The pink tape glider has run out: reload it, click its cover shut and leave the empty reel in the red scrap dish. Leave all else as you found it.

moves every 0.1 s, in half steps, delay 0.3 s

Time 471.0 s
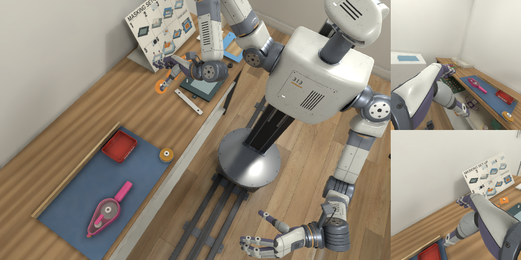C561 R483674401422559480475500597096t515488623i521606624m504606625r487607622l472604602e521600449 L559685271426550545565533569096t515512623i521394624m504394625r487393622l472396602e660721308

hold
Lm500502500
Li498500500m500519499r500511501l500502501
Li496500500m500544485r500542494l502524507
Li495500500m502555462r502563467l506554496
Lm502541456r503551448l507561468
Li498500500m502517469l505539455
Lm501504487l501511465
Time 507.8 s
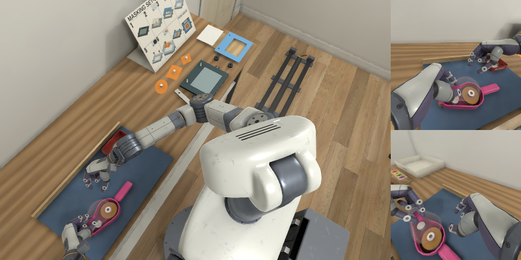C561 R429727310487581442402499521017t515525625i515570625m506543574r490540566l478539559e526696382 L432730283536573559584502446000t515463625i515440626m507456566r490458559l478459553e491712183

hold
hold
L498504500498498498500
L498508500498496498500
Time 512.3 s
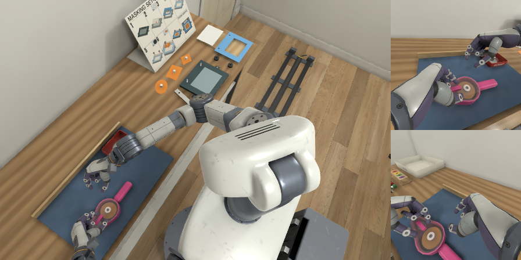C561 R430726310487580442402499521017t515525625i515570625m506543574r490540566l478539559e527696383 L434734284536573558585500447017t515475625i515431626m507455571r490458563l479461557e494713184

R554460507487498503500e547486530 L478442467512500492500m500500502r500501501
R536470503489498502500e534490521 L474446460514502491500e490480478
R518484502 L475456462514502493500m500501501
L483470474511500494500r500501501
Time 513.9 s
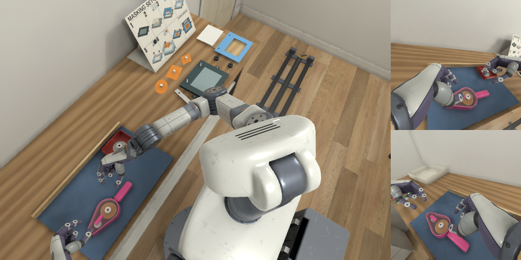C561 R443715311485572432402499520017t515525625i515570625m506543574r490540566l478539559e539694390 L428715274542562567585500447016t515475625i515431626m507457574r490460566l478461560e490708177

done
